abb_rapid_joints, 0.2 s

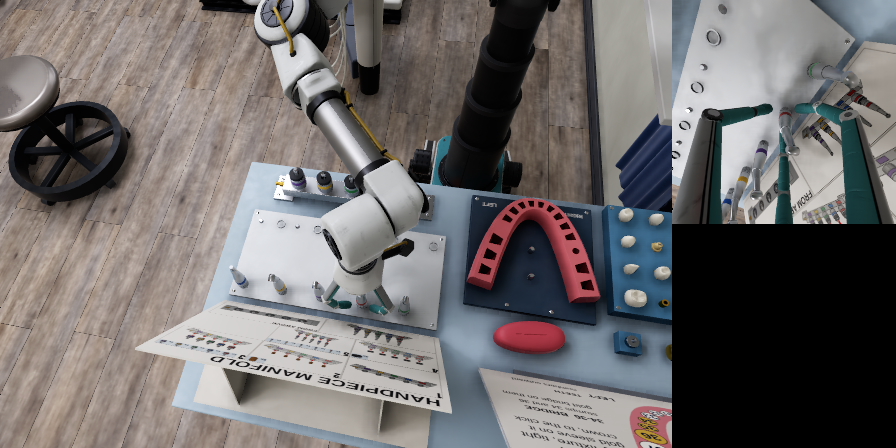R joints 60 33 -71 79 65 -87 39, 649 -221 26, 0 0 -100, 100 6 0, 40, tips 0 -27 199, 23 13 200, -22 13 199. Torso joints 489. Base. Camera 905 -146 868, -42 -17 -89, -22 97 -8
MoveAbsJ [60.4,33.1,-71.2,79.1,65.3,-86.8,39.4], vmax, fine, tool0;
g_MoveTo 39.7;
Set_thumb [0.0,-26.9,199.1];
Set_index [22.5,12.7,199.6];
Set_middle [-22.5,13.0,199.3];
Set_torso [489.2];
Set_base [0.0,0.0,0.0];

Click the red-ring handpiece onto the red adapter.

MoveAbsJ [60.1,33.0,-71.3,78.8,65.0,-86.3,39.3], vmax, fine, tool0;
Set_thumb [0.0,-26.4,199.0];
Set_index [22.1,13.2,199.2];
Set_middle [-22.6,13.0,199.3];
Set_base [0.1,0.1,0.0];
